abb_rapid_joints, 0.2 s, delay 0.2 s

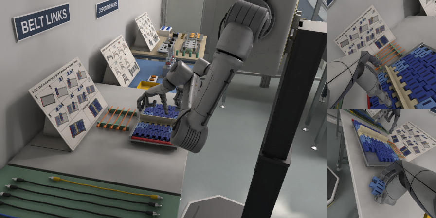R joints 17 60 -74 116 19 -25 22, 398 -204 19, 2 4 -100, 52 85 4, 45, tips 13 19 134, 26 80 136, 7 80 136, -11 45 62. L joints 11 25 -62 123 -16 -100 80, 432 102 116, 0 0 -100, -96 -27 0, 104, tips 9 10 133, 26 -110 135, 7 -113 135, -11 -44 71. Torso joints 940. Base. Camera -55 1087 729, 36 -80 -48, -90 -44 6
T_ROB_R: MoveAbsJ [16.6,60.4,-73.7,115.9,18.8,-24.9,22.1], vmax, fine, tool0;
T_ROB_R: g_MoveTo 44.8;
T_ROB_R: Set_thumb [13.4,19.0,134.1];
T_ROB_R: Set_index [25.9,79.8,135.6];
T_ROB_R: Set_middle [6.7,80.2,135.5];
T_ROB_R: Set_ring [-10.7,44.8,62.2];
T_ROB_L: MoveAbsJ [11.3,25.1,-62.4,123.0,-15.8,-100.0,80.0], vmax, fine, tool0;
T_ROB_L: g_MoveTo 103.7;
T_ROB_L: Set_thumb [8.7,10.3,132.9];
T_ROB_L: Set_index [25.5,-110.5,135.5];
T_ROB_L: Set_middle [7.3,-112.7,135.3];
T_ROB_L: Set_ring [-10.9,-43.6,71.1];
Set_torso [940.4];
Set_base [0.0,0.0,0.0];

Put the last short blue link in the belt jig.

T_ROB_R: MoveAbsJ [17.1,61.4,-73.5,117.7,19.2,-25.8,22.5], vmax, fine, tool0;
T_ROB_R: g_MoveTo 30.3;
T_ROB_R: Set_thumb [14.4,32.2,132.3];
T_ROB_R: Set_index [24.8,73.8,134.6];
T_ROB_R: Set_middle [7.1,74.2,133.4];
T_ROB_R: Set_ring [-10.8,47.2,60.1];
T_ROB_L: Set_thumb [9.1,10.6,133.3];
T_ROB_L: Set_index [25.7,-112.6,135.3];
T_ROB_L: Set_middle [7.2,-112.9,135.3];
T_ROB_L: Set_ring [-10.8,-43.5,71.0];
